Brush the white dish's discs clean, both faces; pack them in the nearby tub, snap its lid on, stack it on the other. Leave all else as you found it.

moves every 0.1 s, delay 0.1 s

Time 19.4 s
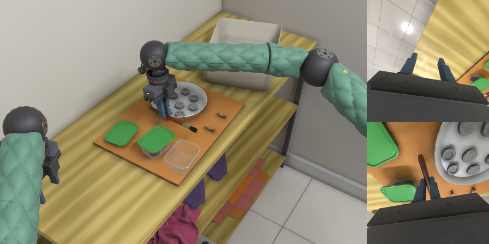C542 R485722511506599485562508578011e610681516 L419707418500600500537500593041e441678299

R510452527492517513500 L527505547500516500500e496499548
R510451530493517513500 L527505548500517499500e498497549
R511456533494518514500 L527505547500516500500e500497548
R512460538495519516500 L528505547501516500500
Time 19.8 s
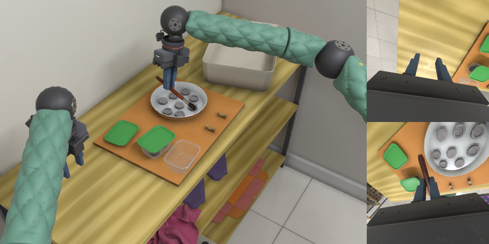C542 R488702523483596476575528559011e622678520 L430709439500600499559500581041e440676317

R514468543496519517500 L527504547501516500500
R515473546497518517500e531507510 L527504547500517500500
R516477549499519517500e533507509 L527505548500517500500
R517478551500519517500e531509508 L528505548501517500500
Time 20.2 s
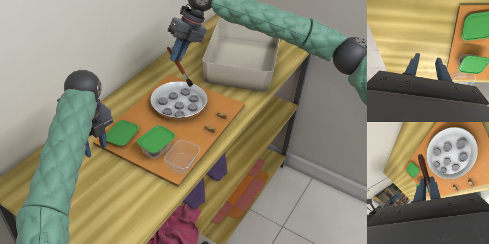C542 R494690542455587479579550535011e639680525 L441712459500600499576500564041e442676337

R518482551501518516500e527513507 L527505545501516501500
R518484553502519516500e527513506 L526504546500516501500
R519489554504518516500e525514505 L526504546500516500500
R520492556505518515500e525514503 L527505547501516500500
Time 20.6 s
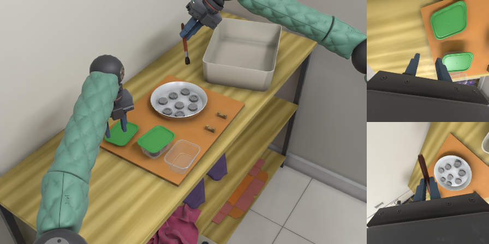C542 R501683565432573497572567515011e654684528 L453715479500600499590500544041e447676357

R520493554506518515500e521515503 L526505546501516500500
R519491553506518514500e517514502 L526504547500517500500
R516493543505514512500e512512501 L526504546500517500500
R511495529504510508500e503507501 L526504545501516500500
